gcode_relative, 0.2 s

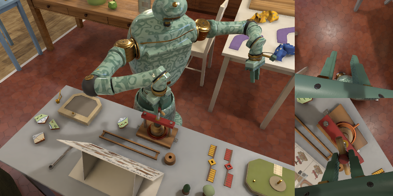R 437 -213 211, 0 1 -100, -26 97 1, 21. L 473 373 202, 34 8 -94, 21 -98 0, 30. Base. Camera 1016 -544 1008, -61 29 -73, 44 90 -1

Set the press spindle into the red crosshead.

T1 G91 G1 X-0.2 Y0.1 Z-0.5 A-0.1 B-0.3 C-23.9 S0.0
